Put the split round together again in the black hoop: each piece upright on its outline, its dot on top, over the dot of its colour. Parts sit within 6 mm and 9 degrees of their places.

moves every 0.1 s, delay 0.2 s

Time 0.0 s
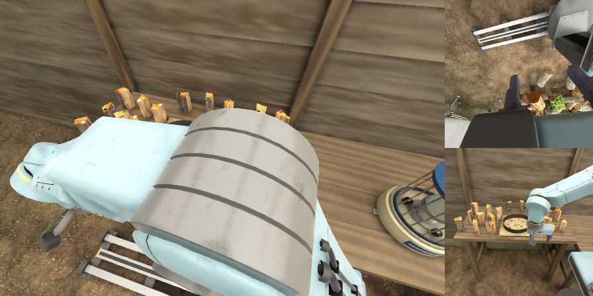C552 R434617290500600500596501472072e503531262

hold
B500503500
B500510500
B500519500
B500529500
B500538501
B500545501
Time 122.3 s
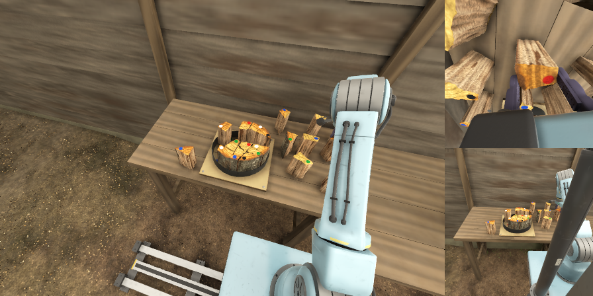C552 R624653385501600500516500401053e575565331

R493445500
R485446501
R470454502500497500500
R455465501500494500500
R445476502500492500500
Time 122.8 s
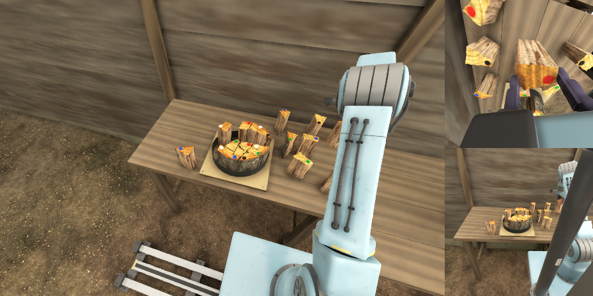C552 R617626385501600501517501402053e569552323

R442485502500489500500
R441493502499485500500
R439497502499483500500
R440500502500483500500
R439501501500482500500
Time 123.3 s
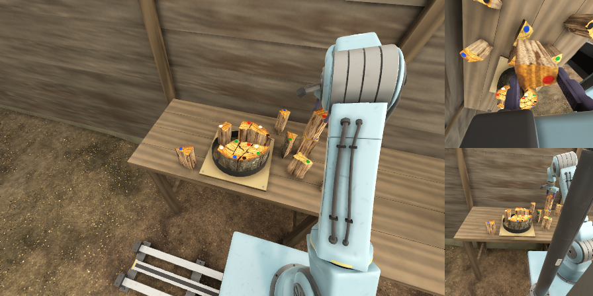C552 R589619386501600500537500407053e556544317

R440501501500482500500
R439501502500482500500e474499494
R440501502500483500500e474501496
R439502502500482500500
R440502502500482500500
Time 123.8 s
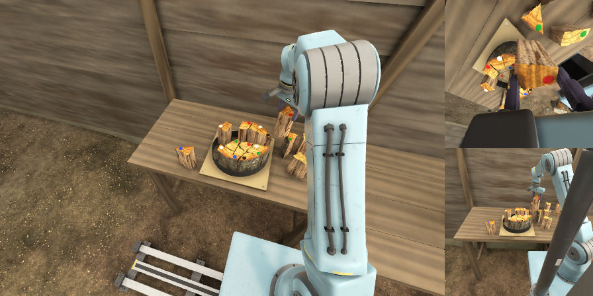C552 R552620388501600501568500427053e539541312

R441501501500483500500
R439501501500484500500
R439502502500485500500
R442502502500487500500
R445501501500490500500
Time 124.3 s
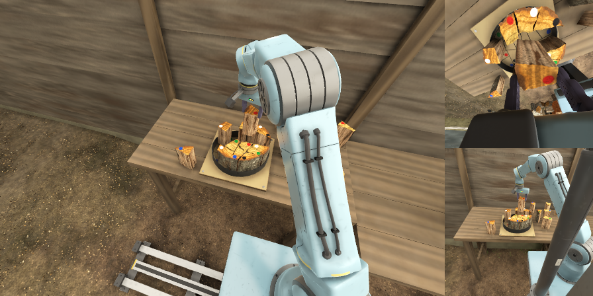C552 R522621389501600501586500450053e529543311

R452501501500495501500
R463502501500498500500
R476501501500499500500
R485500500
R493499500
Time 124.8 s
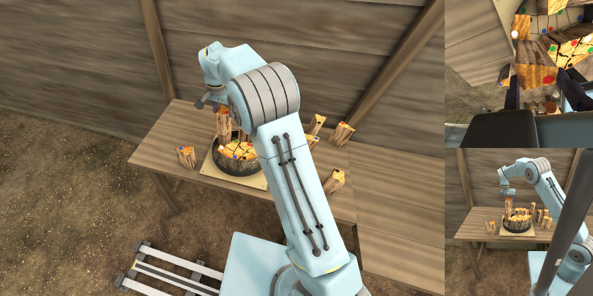C552 R496622390501600501592500461053e518550313

hold
hold
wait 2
R501502500500499500500
R501505501
R500512501
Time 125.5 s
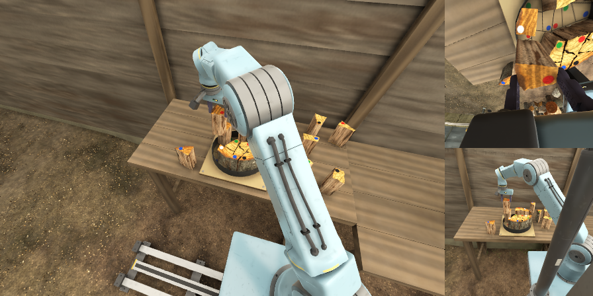C552 R493622390500600501592500462053e516551314

R500518500
R500522499
R500525500
R500529500
R501530500
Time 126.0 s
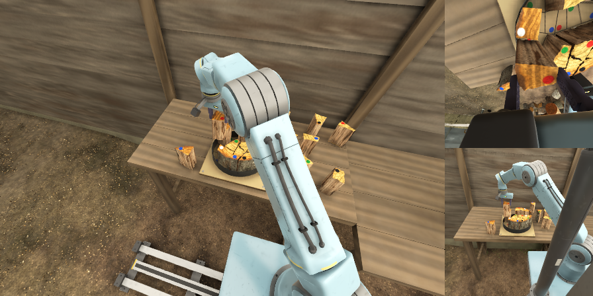C552 R493633390500600501593500462053e515554316

R501529499
R500528500
R498525501
R498520502
R498514502
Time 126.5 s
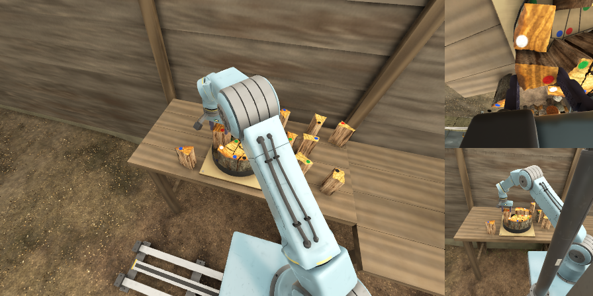C552 R493647390500600501593500462053e513559319

R499509502
R499506501
hold
R499501500
hold
